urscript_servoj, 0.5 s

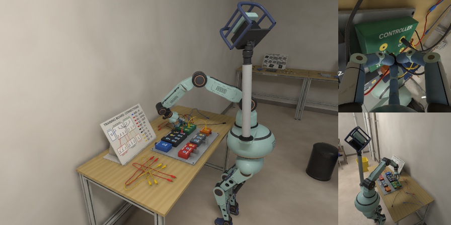R joints -28 53 77 -29 86 157, 438 116 907, -31 -67 -68, -28 -62 74, 8, tips 0 -9 131, 12 5 133, -12 5 133. Torso joints 290. Base. Camera -302 1486 1661, 49 -78 -39, -85 -53 0
servoj([-0.4854, 0.9175, 1.3522, -0.5122, 1.5057, 2.7342])
rq_move(241)
set_thumb([0.000, -0.009, 0.131])
set_index([0.012, 0.005, 0.133])
set_middle([-0.012, 0.005, 0.133])
set_torso([0.290])
set_base([0.000, 0.000, 0.0000])

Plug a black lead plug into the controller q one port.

servoj([-0.4874, 0.9448, 1.3363, -0.5185, 1.5060, 2.7448])
rq_move(255)
set_thumb([0.000, -0.010, 0.132])
set_index([0.008, 0.005, 0.131])
set_middle([-0.009, 0.005, 0.132])
